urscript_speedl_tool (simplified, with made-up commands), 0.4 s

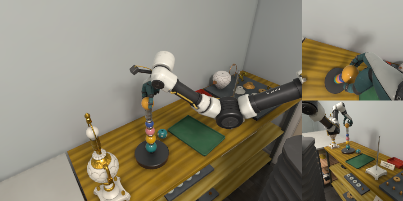R -42 510 706, -12 97 -21, -29 17 94, 52, tips 17 11 125, 24 78 126, 7 78 125, -10 43 56, -22 42 51. Base. Camera 855, -3 58 82, 100 6 0

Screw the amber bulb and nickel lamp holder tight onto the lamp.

speedl(in_tool([0.004, 0.000, -0.001, 0.32, -0.31, -1.73]), a=5)
rq_move(76)
set_thumb([-0.002, -0.013, 0.000])
set_index([0.000, 0.021, 0.001])
set_middle([0.000, 0.021, 0.000])
set_ring([0.000, -0.005, 0.014])
set_little([0.000, -0.004, 0.011])
set_base([0.000, 0.000, 0.000])
